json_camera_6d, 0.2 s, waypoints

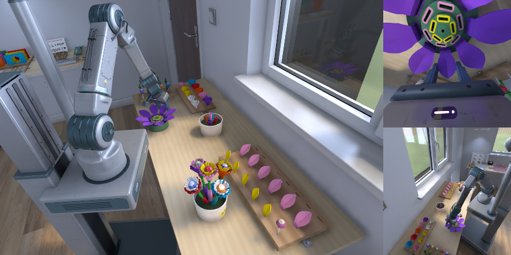R -150 -107 1294, 24 53 81, -89 -20 40, 44. Base. Camera 704, -9 -80 -59
{"arm": {"position": [-0.150, -0.107, 1.294], "rotation": [-0.377, 0.824, -0.424, -0.894, -0.204, 0.399], "gripper": 0.044}, "base": [0.000, 0.000, 0.000]}

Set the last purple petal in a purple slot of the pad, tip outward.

{"arm": {"position": [-0.150, -0.108, 1.294], "rotation": [-0.381, 0.820, -0.428, -0.893, -0.206, 0.401], "gripper": 0.043}, "base": [0.000, 0.000, 0.000]}
